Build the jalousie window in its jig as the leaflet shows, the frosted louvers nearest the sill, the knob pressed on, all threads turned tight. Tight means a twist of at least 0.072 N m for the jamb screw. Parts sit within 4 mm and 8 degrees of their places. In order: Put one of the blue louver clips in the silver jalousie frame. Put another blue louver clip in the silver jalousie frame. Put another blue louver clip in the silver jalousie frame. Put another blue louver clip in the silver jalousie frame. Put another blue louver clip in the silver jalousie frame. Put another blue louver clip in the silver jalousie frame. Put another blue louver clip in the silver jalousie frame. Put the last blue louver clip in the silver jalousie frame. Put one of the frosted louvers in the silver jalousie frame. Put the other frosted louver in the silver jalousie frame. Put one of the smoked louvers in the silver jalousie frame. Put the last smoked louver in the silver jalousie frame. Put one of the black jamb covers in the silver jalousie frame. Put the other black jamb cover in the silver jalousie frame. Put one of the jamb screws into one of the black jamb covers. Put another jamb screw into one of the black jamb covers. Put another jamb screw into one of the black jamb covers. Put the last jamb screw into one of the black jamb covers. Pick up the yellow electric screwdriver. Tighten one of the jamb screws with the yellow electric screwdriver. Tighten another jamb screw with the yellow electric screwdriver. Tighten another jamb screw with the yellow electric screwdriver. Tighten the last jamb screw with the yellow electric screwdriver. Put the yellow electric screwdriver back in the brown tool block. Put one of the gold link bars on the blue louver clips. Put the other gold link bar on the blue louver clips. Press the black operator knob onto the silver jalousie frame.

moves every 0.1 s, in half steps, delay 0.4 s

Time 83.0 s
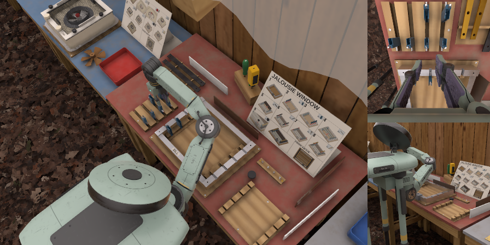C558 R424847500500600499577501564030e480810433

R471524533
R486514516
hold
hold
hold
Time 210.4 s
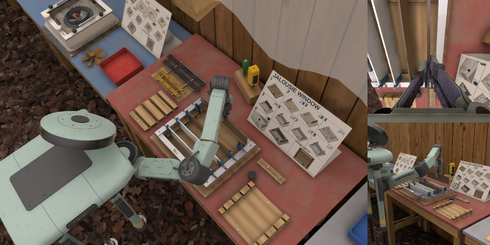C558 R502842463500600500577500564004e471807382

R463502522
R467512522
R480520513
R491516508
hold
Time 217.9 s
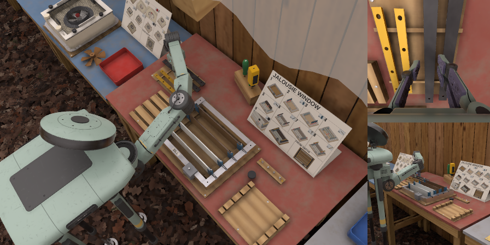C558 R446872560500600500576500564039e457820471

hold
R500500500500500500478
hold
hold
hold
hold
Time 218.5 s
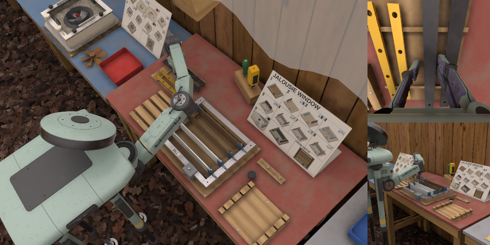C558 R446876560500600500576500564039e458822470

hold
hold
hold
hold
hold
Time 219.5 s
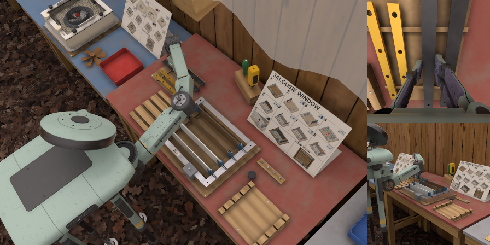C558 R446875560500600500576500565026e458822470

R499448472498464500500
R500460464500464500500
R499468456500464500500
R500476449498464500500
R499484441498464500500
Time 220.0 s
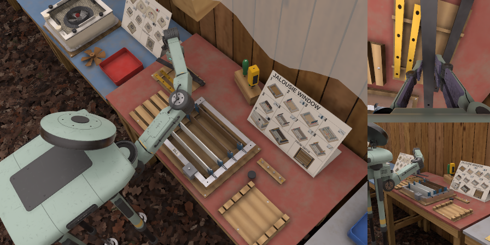C558 R446861556500600500558500582026e457816469

R499492433498462502500
R500498427498464502500
R500504425498464500500
R499506421498464500500
R499506419498464500500
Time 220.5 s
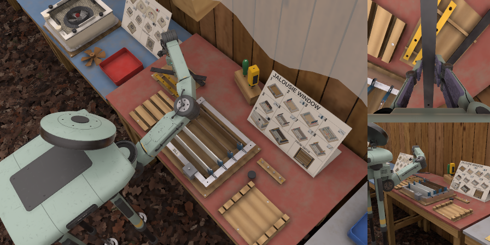C558 R446854541500600501523499597026e466812455

R499506419498464502500
R499508421498464502500
R499508419498464500500
R499508421498464500500
R499510421498464500500
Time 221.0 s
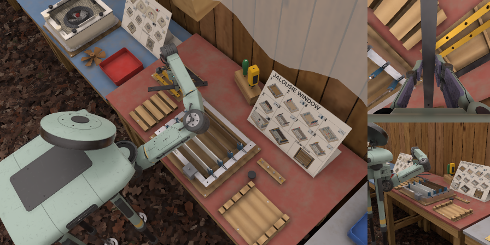C558 R446855522501600501493499600026e474813440

R502514427498464500500e513512433
R503518431498464502500e504496428
R504520439498466502500e503502435
R508522448498470500500
R509522468498480500500
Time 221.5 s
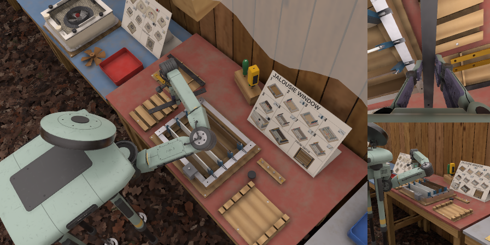C558 R445858501501600501460500592026e480818422

R507518481498486500500
R503510491
R502502498500498500500
hold
hold
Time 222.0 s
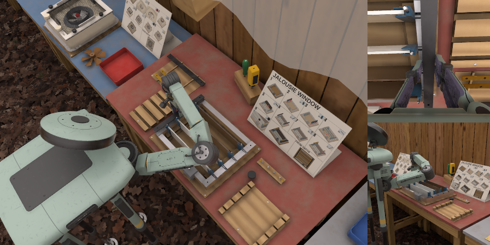C558 R447863488500600500437500578026e482821407

R502500500
R503502495
R505504493
R504506497
R500506500
R498506500
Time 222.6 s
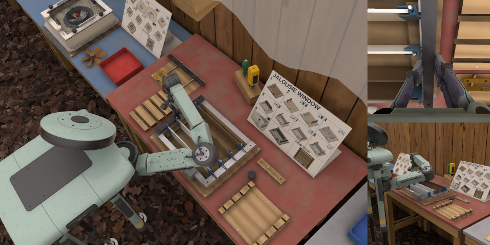C558 R448864487500600500436500577026e482822406

R500504500
R500502500
hold
hold
R500502500500500500512
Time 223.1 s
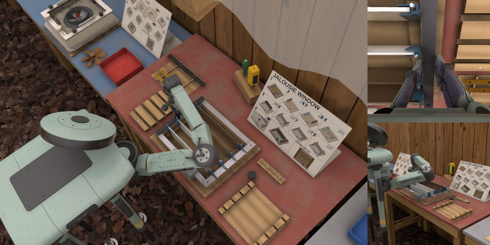C558 R448866486500600500436500577026e482823405

hold
hold
R500500500
hold
hold
hold
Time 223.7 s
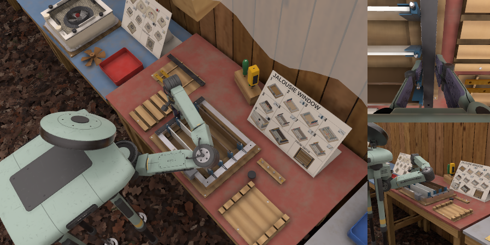C558 R448866486500600500436500577037e482824405

hold
R500476500500504500500
R500452500500512500500
R499436506500522500500
R500428514500530500500
R502434526500536500500
R502446536500538500500
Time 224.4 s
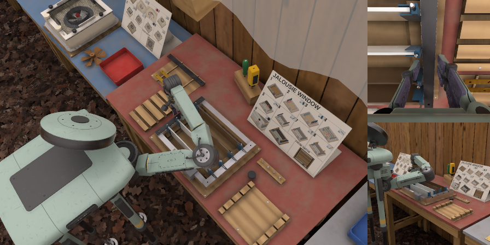C558 R448862486500600500438500578038e481821405

R504462548500536500500
R503474558500536500500
R505490570500536500500
R505502582502538500500
R507512590502536500500
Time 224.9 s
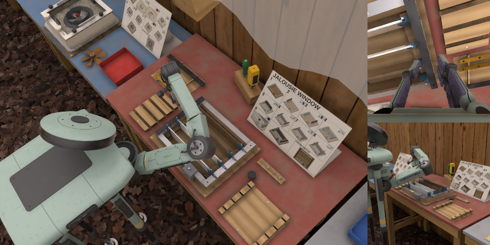C558 R448847492500600500461500592038e478810410

R508518596502536500500e490514587
R506522596502536500500e488524589
R506526598502538498500e480520588
R506524598502538498500e469510586
R506522598502536500500
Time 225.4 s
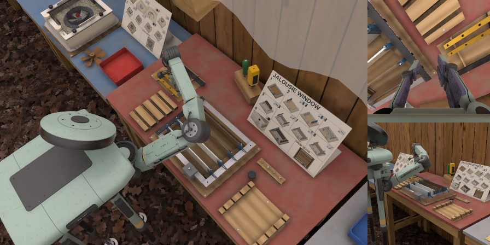C558 R450845511499600500494500600038e473804427

R506522596502536500500
R507524594502536498500
R507526592502536498500
R506530588502536498500
R505538580502536498500
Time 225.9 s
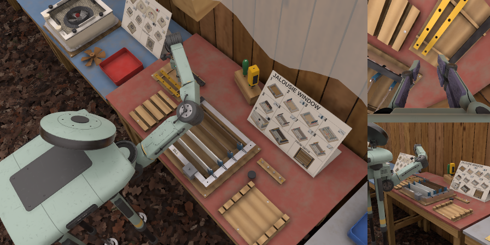C558 R451851540499600499531501595038e464809455

R503546570502536498500
R505552554502534498500
R504552536502528498500
R503546520502522500500
R501534508502514500500e504508501
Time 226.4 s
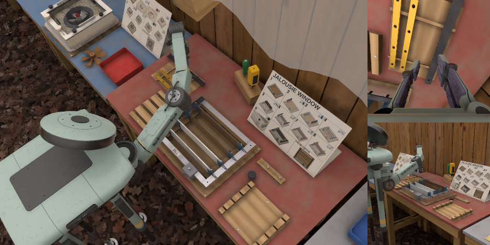C558 R453859563500600499561501579038e449816477

R500518502
hold
R500500502500500500500
hold
hold
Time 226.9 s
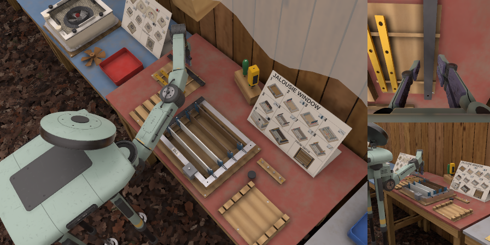C558 R453869570500600500576500565038e446821481

R500516498
R500528500
R500530500
R500524500
hold
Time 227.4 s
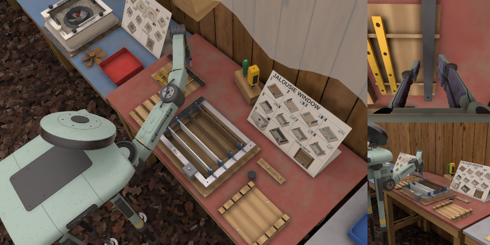C558 R453870570500600500576500565038e446821481

hold
R500500500500500500479
hold
hold
hold
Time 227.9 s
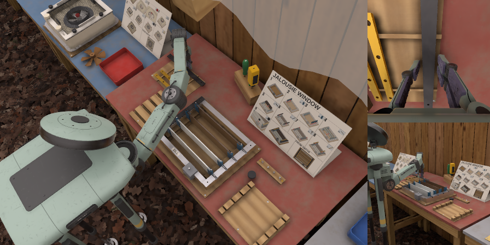C558 R453876570500600500576500565038e448824480

hold
hold
hold
hold
hold
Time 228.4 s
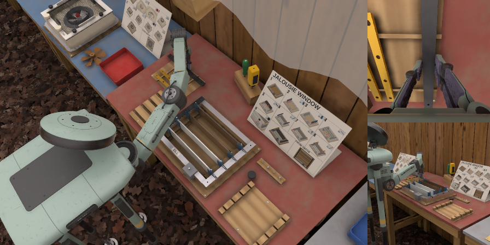C558 R453876570500600500576500565026e448824480

hold
R505480491500502500500
R510458476500504500500
R522446450500508500500
R532448424500510500500
R538454411500512502500
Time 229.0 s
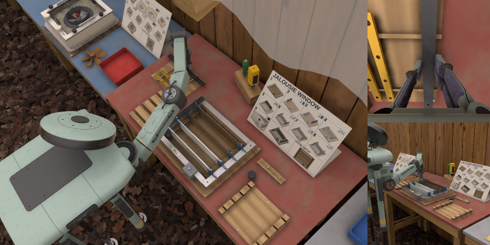C558 R453876570500600500576500565026e448824480

R539458406498514502500
R541460402498514502500
R541462402498514500500
R540466400498516500500e542486408
R539470402498520502500e538496411
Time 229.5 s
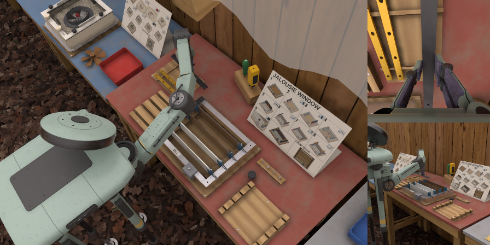C558 R460864555501600501581499559026e460814465

R540474400498522502500
R540478398498526500500
R537482395498528500500e521498403
R537488395498532502500e521514405
R537494395498536502500e514512402
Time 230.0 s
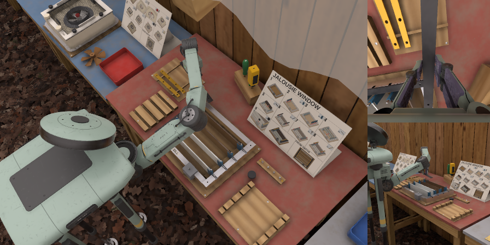C558 R470855529500600501589499546026e472808440

R534496397498536500500
R534498397498536500500
R535498395498538502500
R535498395498538502500
R534498395498538500500
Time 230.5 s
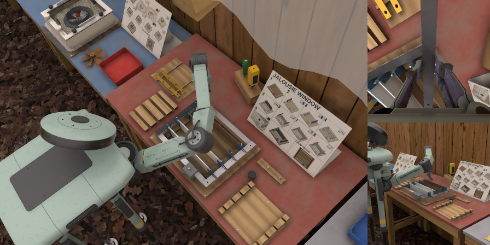C558 R481851499500600501599500517026e477808408

R534498395500538500500
R534498397500536500500
R536500397498536502500
R536498397498538502500
R534498395500538500500
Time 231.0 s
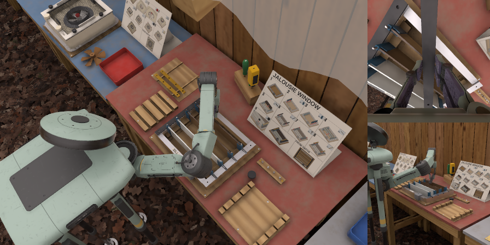C558 R491850471501600500598500482026e471807381

R532498398500536498500
R534500395498538500500
R536500397498538500500
R534502395500536500500
R529510402500532500500
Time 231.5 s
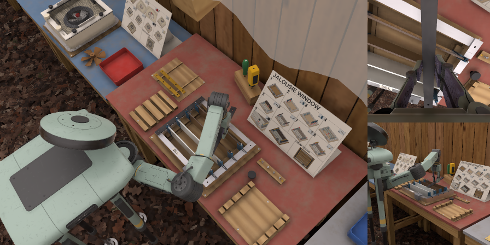C558 R500850443500600501586500449026e461808361

R514538439498520500500
R499566480498508500500
R491564506
R491542510
R495518505
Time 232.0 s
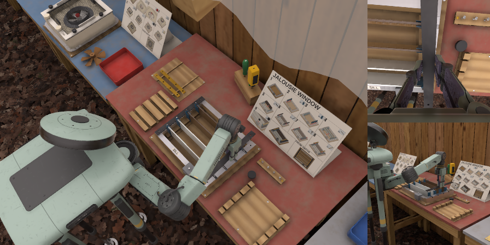C558 R508851418500600501567501426026e452810350

R498506502500500500500
hold
hold
hold
R499500504
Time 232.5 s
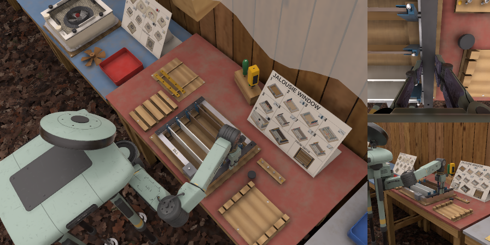C558 R507864417500600500565500424026e451815346

R495502507
R497504505
R498506502
R500506500
R500506500
hold
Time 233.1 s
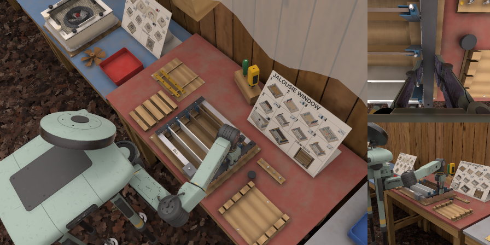C558 R506864417500600500565500424026e451815347

hold
hold
R500500500500500500512
hold
hold
hold
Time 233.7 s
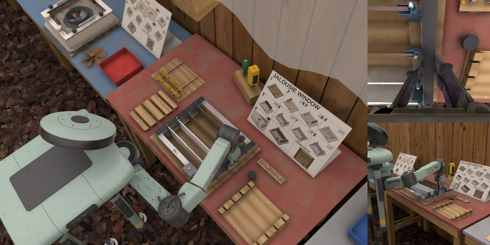C558 R506866418500600500565500424026e452816347

hold
hold
hold
hold
R508480497500496500500
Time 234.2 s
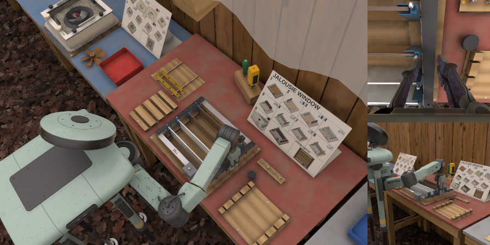C558 R506866418500600500565500424038e452816347

R521462492500490500500
R550466484500482500500
R581482473500476500500
R596498468500476500500
R600508465500476498485
R598514466500476498500
R600514465500476498500
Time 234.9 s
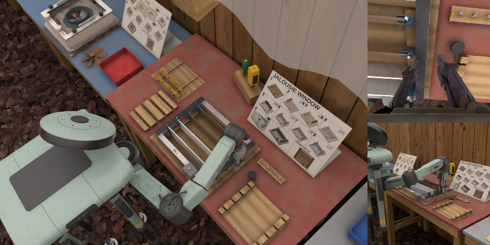C558 R514860415500600500571500430038e453814349

R600516465500476498500
R598520466498476498500
R588524469497478496500
R577528475499480496500
R552528483499484496500
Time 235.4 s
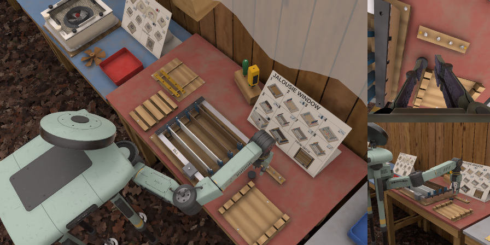C558 R540862406499600501585501448023e464819358

R529526491497488496500
R513516496
R506506497500498498500
hold
hold
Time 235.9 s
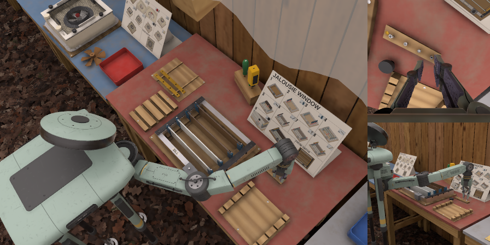C558 R559868400499600501593501464023e474824373

R500512500
R500522500
R500524500
R500518500
hold
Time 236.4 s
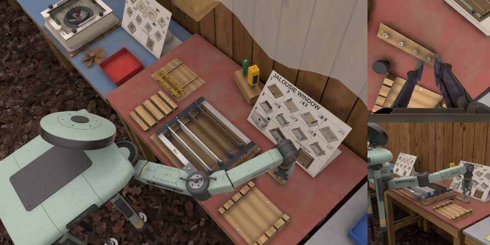C558 R560870399500600500594500466023e475825374

hold
R500500500500500500476
hold
hold
hold
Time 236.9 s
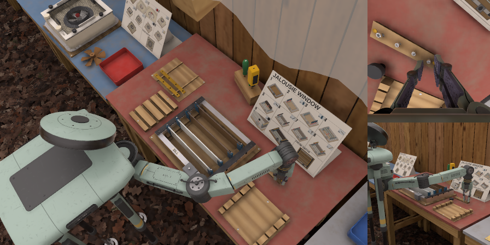C558 R560874399500600500594500466023e475828373

hold
hold
hold
hold
hold
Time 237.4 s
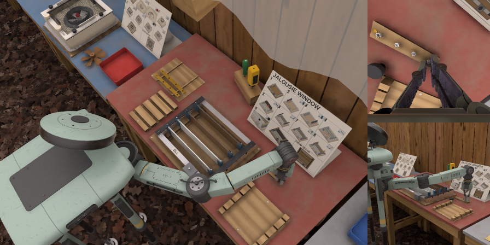C558 R560874399500600500594500466008e475828373

hold
R498474500500498500500
R492448501500496500500
R465436500500488500500
R434440495500480500500
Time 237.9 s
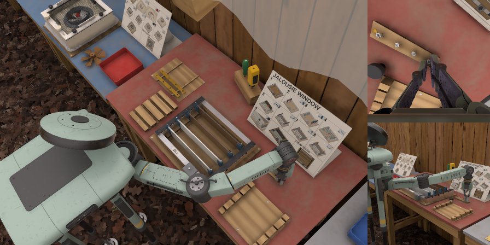C558 R560874399500600500594500466008e475828373

R409456491500480502500
R395474493500480502500
R392486493501480504500
R389492492501482504500
R387496492501484504500
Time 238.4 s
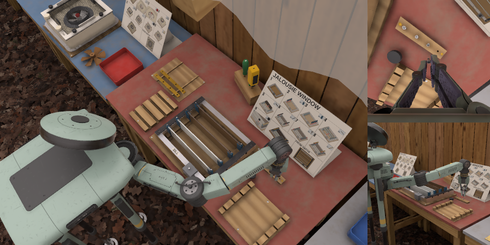C558 R548861398501600500597499477008e467820362

R387496492503482504500
R390496494503482504500
R390496494500482502500
R392498493500482502500e420480458
R393498491501482504500e417474465
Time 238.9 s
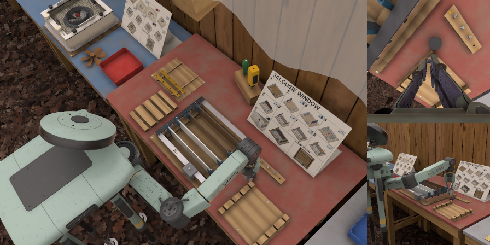C558 R519858396501600500600499494008e449819343

R397502492501484504500
R410506494501484504500
R437512496500488502500
R461516498500492502500
R482512499
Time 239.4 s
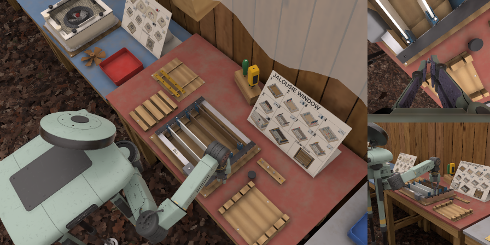C558 R490857395501600500599499511008e428816332

R494504499500498502500
hold
hold
hold
R500502500500500498500
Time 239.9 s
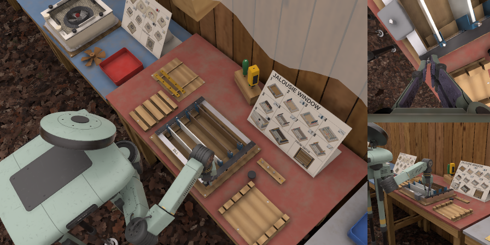C558 R480860394500600500599500517008e422819328

R500504500
R500506500
R500508500
R500510500
R500508500
R500508500
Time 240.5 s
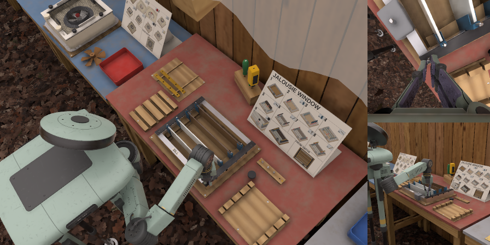C558 R480860394501600500598499518008e422819328

R500510500
R500510500
R500508500
hold
R500502500
